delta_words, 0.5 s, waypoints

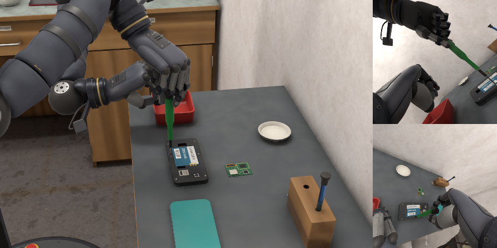R -36 465 777, -3 99 -10, 90 -2 -43, 3, tips 19 34 124, 20 58 125, 6 45 63, -10 43 56, -22 42 50. L -33 527 894, 85 49 19, -51 86 6, 0, tips 21 -44 80, 18 -48 125, 6 -43 74, -10 -40 67, -22 -39 60. Base. Camera 1489, 0 56 83, 100 1 0

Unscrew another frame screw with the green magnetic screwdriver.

R down 4 close 3t504520493i500481492m500500500r500499500l501499501 L right 1 near 1 tipaway 0t500500499i499499500m500500500r500500500l500500500 B500500500
